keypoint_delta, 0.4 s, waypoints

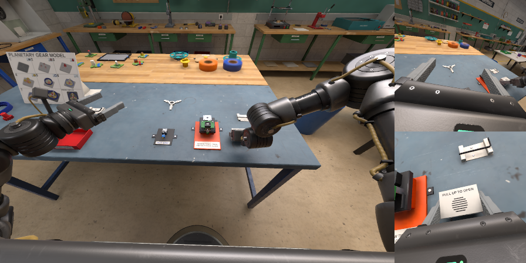R 211 495 434, 2 71 70, 100 0 -3, 78. L -311 266 390, 49 7 87, 87 1 -49, 110. Base. Head 1 48. Camera 523, 0 74 68, 100 0 0

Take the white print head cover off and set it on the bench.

R500510500510499501490499501 L500500500 B500500500
